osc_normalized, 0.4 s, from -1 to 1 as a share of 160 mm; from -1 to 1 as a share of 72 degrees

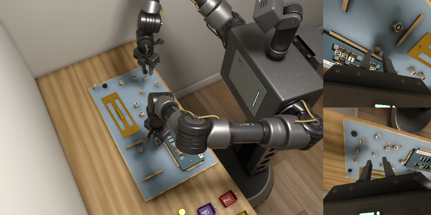R 421 -330 992, 0 0 -100, -58 81 0, 31. L 479 -34 879, 0 0 -100, 46 -89 0, 31. Base. Camera 655 539 2061, -18 -51 -84, -94 34 -1

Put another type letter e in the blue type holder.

[0.000, 0.000, 0.000, 0.000, 0.000, 0.000, 0.44, -0.002, 0.000, -0.121, 0.000, 0.000, 0.000, 0.44, 0.000, 0.000, 0.000]
